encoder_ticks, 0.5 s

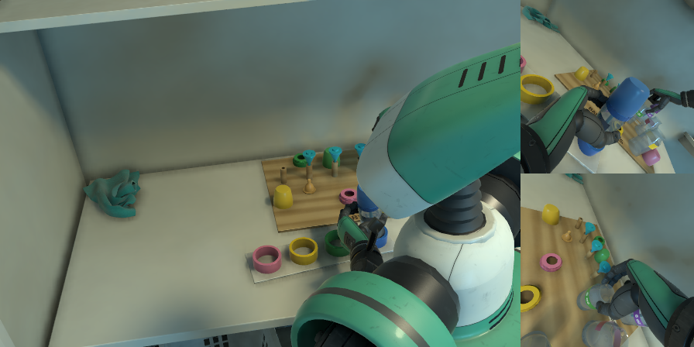R joints 123 108 -115 100 89 -55 -11, 417 -553 123, 0 -1 -100, 100 5 0, 34, tips 15 20 125, 24 68 126, 6 69 126, -10 40 66, -21 39 59. L joints 13 0 -67 103 -35 -30 124, 322 -294 101, 5 -98 -17, -100 -5 0, 47, tips 17 -14 125, 24 -76 125, 6 -76 126, -10 -43 56, -22 -42 51. Torso joints 255. Base. Camera -126 545 883, 56 -60 -57, -76 -65 -6
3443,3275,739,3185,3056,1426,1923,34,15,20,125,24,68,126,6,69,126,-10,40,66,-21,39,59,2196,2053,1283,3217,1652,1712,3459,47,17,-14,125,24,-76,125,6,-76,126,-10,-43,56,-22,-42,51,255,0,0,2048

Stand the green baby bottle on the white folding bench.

3443,3274,739,3185,3056,1426,1923,16,16,33,122,23,61,124,6,61,123,-10,40,64,-21,39,57,2242,2038,1253,3213,1709,1619,3402,32,16,-34,122,23,-66,124,6,-68,124,-10,-43,56,-21,-42,51,255,0,0,2048
